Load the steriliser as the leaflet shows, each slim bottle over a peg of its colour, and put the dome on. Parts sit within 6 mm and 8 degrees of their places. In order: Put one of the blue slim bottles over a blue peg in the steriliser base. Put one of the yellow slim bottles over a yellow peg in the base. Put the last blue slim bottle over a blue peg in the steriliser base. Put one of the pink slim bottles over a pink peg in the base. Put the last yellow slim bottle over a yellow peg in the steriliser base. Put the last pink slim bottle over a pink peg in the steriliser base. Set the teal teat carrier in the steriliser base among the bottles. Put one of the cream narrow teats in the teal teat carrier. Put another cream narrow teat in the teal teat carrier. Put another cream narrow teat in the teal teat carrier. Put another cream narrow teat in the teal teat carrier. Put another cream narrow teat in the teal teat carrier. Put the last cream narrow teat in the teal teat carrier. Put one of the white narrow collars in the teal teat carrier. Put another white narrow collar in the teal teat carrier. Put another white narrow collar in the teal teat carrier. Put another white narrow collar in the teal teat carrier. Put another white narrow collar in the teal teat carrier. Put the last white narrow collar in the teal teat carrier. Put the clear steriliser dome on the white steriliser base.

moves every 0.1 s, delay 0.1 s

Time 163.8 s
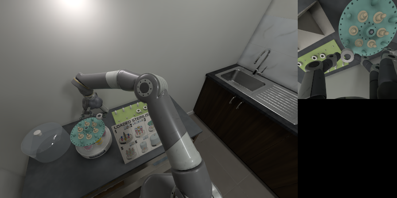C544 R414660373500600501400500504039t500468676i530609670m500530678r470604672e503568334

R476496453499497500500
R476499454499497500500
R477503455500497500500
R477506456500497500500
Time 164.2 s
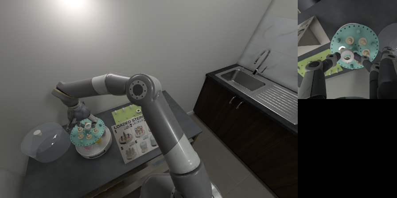C544 R404659352500600500400500499039t500468676i530609670m500530678r470601673e497565328

R482510465500497500500
R487512475
R493510486
R497506493
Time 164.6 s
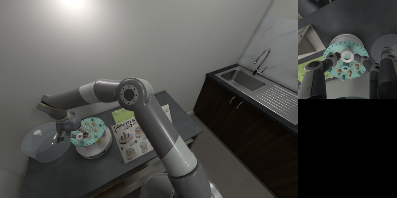C544 R396664338501600501400501496039t500468676i530609670m500530678r470601673e490565324

R498503496e500504503
hold
R500500500499499500500
hold
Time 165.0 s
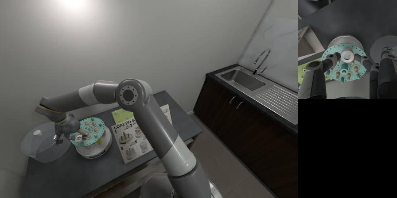C544 R395665337500600501400500496039t500468676i530609670m500530678r470601673e489567324

hold
R501509500
R501518500
R500519501
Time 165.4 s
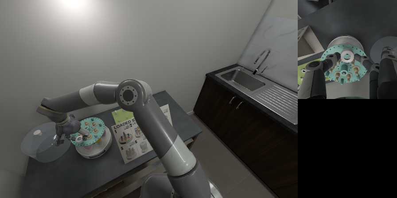C544 R395668337500600500400500495039t500468676i530609670m500530678r470601673e489568325

R500515501
R501510500
R501506499
R500503500
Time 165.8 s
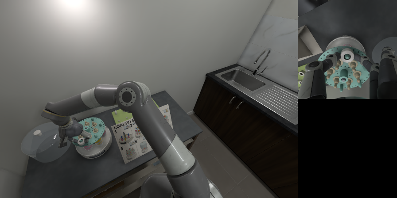C544 R395674337500600500400500495039t500468676i530609670m500530678r470601673e487571326

hold
hold
hold
Rt500503499i500501499m500496499r500499500
Rt500501500i500501500m500499500r500501500
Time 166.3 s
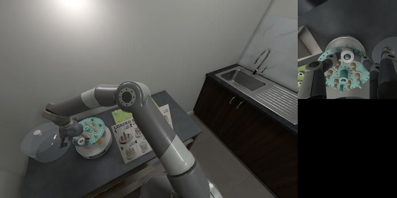C544 R395674337500600500400500495039t500468676i530609670m500530678r470601673e487571326

Rt500498500m500501500r500501500
Rt500497500i500501499m500503500
Rt500496500m500504500r500499500
Rt500495500i500504497m500505500r500506496
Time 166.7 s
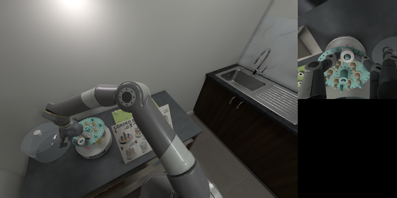C544 R395674337500600500400500495043t500466676i530609670m500532678r470602673e487571326

Ri500510493r500514491
Ri500512491r500516489
Ri500511491r500515490
Rr500511492
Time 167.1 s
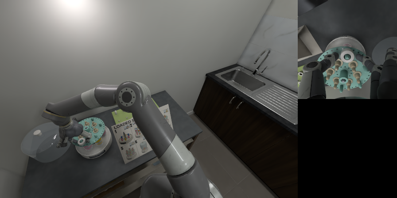C544 R395674337500600500400500495051t500462676i530619662m500536678r470615665e487571326

R500496500i500505496r500507494
R501489501r500503497
R503481506500503500500i500505496r500502498
R507473514500506500500r500503497
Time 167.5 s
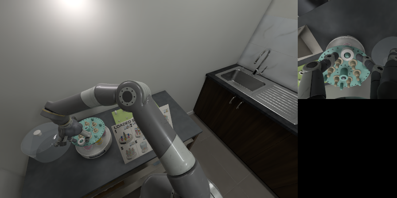C544 R396671337500600500400500496052t500461676i530623659m500536678r470620661e488570326

R513472525499510500500r500503497
R520479535498515500500r500505496
R524488542497517500500e520499513
R526495543497518501500i500502498r500505496e520502515
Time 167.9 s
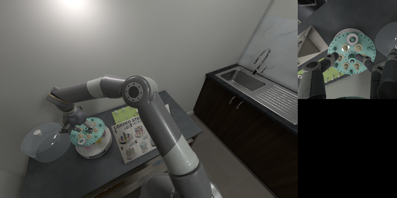C544 R402661350500600498401500514052t500461676i530623658m500536678r470621661e494565327

R527500542497518501500r500504496e520502513
R529502540498518501500r500502498e519503513
R530508538498518500500e520504513
R532515537498517501500e520506514
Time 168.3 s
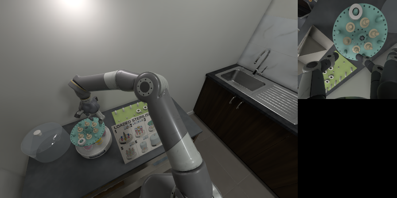C544 R415661368497600495409500541052t500461676i530623659m500536678r470625657e503566333

R532521535498517501500e521508514
R532526532498516501500
R531529530499516501500
R532531528499516502500
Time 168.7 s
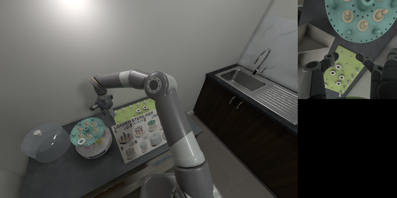C544 R429671384494600492423500564052t500461676i530623659m500536678r470625657e512570339

R533531526499515502500
R535531526499515502500i500503497
R535532524499515502500
R535532523499515502500
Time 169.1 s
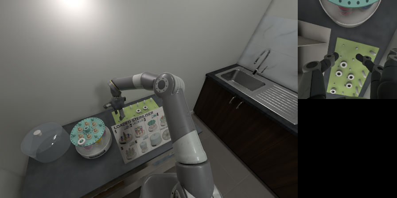C544 R444685395490599492440500580052t500461676i530623659m500536678r470625657e521575345

R536531522499515502500e524515511
R537531521500515502500e525515510
R533529518500513501500e521514508
R525524512500510501500e515512506
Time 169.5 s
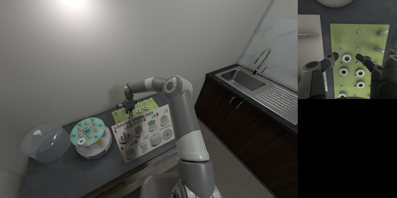C544 R460700405485599494461500592052t500461676i530622659m500536678r470625657e531582349

R516517508500507501500
R509510504
R505505503500502500500
R503503501
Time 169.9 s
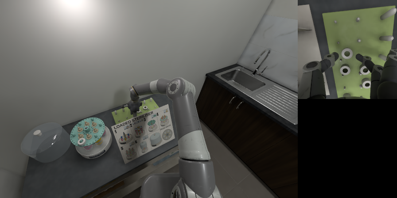C544 R466706408484599495469500595052t500461676i530622659m500536678r470625657e536586351

hold
hold
hold
R499508500t500498500m500502500
R500517500501500500500
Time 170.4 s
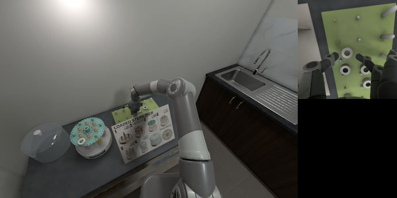C544 R467707408484599495470500595052t500461676i530622659m500536678r470625657e536587351

R500519500
R500514500
R501509500
R500505500
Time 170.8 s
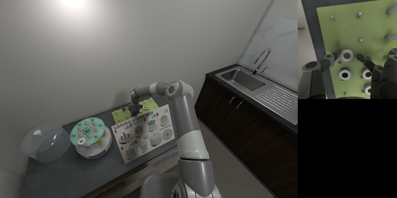C544 R467714408484599495470499595055t500460676i530622659m500538678r470625657e535591353

R500502501
R500501500
hold
hold
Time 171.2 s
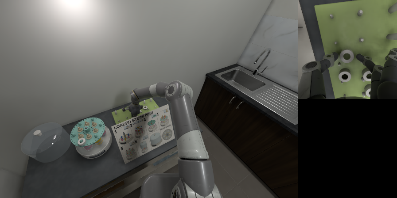C544 R467716409484599496470499595055t500460676i530622659m500538678r470625657e535592353

hold
Rt500508500i500502498m500492500
Rt500512500m500488500
Rt500508500m500493500
Rt500504499i500502498m500495499r500497502
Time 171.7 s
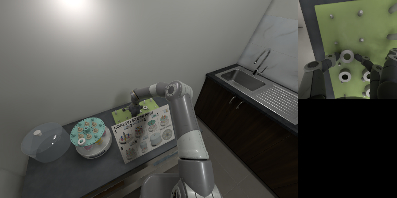C544 R467716408484599496470499595041t500467676i530622660m500531678r470625657e535592353

Rt500504499i500498502m500493498r500493506
Ri500495504r500493506
R500496500t500505499i500493505m500492498r500492506
R500488500i500494504r500492506
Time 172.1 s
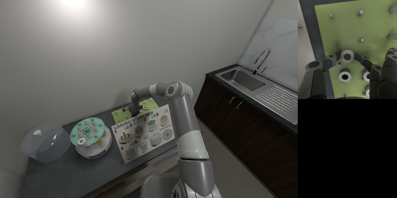C544 R467716408484599496470499595039t500467676i530617664m500530678r470619662e535592353

R496477497i500497502r500492506
R490467493500499500500r500492505
R481462487499498500500i500503498r500492505
R472463481499497500500r500493504
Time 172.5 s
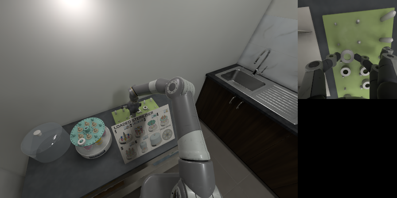C544 R464704406483599496469499595039t500468676i530608670m500530678r470609669e535585351

R466466476500496500500r500493504e487480490
R465467476500496500500
R465467476499496500500
R465467477499496500500
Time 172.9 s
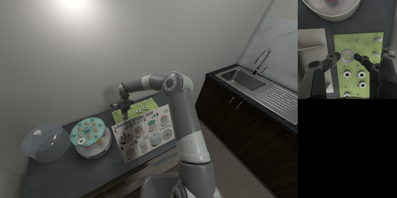C544 R449688396484598495464499593039t500468676i530609670m500530678r470602673e529575346

R464466476500495500500
R465466476500496500500
R465468476500496500500
R463470475500496500500
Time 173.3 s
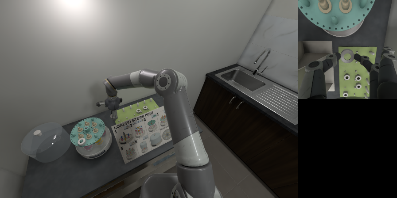C544 R433673386484599494458499591039t500468676i530609670m500530678r470601673e521568340

R462473474499496500500e479496491
R461476473499495500500e477500492
R459482473500495500500e474502491
R457487472500495500500e470505491
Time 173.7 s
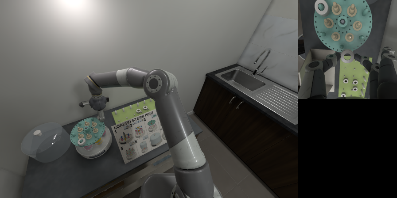C544 R415662374485599492451500587039t500468676i530609670m500530678r470601673e511565336

R456493470500495500500e468508491
R455498470500495500500e467512491
R456501470500495500500
R456505471500495501500
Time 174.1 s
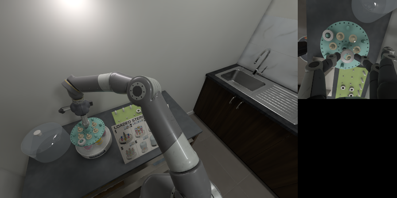C544 R395659361486599490445500583039t500468676i530609670m500530678r470601673e497569332

R462509474500496501500
R471512480500497500500
R481511488501498501500
R489508493501499501500
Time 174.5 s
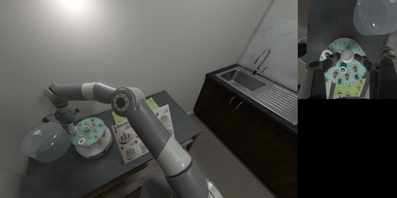C544 R380664350487599490440500580039t500468676i530609670m500530678r470601673e482577327

R495504497
R498503499
hold
hold
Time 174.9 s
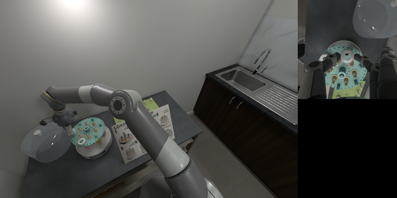C544 R378666349486599490439499580039t500468676i530609670m500530678r470601673e479579325

hold
R500499499500499500500
R500501499
R501509500
